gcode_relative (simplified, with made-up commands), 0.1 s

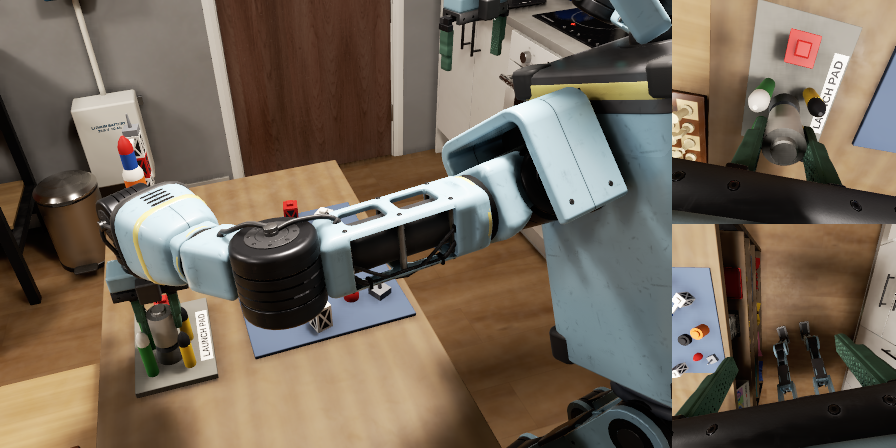R 432 2 344, 0 0 -100, 0 -100 0, 110. L 367 682 90, -1 2 -100, -28 -96 -1, 39. Base. Camera -395 772 768, 71 -39 -58, -52 -85 -6

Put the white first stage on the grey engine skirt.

T2 G91 G1 X0.0 Y0.3 Z-2.3 A0.0 B0.0 C0.0 S0.2
